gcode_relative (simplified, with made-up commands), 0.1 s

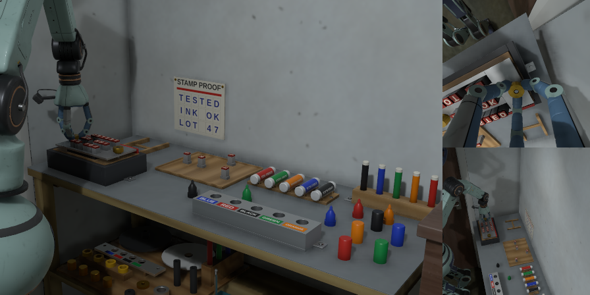R 306 323 82, 0 0 -100, 73 69 -1, 20, tips 0 -18 146, 17 8 146, -14 11 146. Base. Camera -409 -1071 517, 65 70 -29, 74 -68 1

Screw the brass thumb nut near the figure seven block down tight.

G91 G1 X0.0 Y0.0 Z0.0 A0.0 B0.0 C0.0 S12.7
M100 (thumb) 0.0 -9.1 3.0
M100 (index) 11.1 5.1 4.1
M100 (middle) -8.9 8.2 4.0
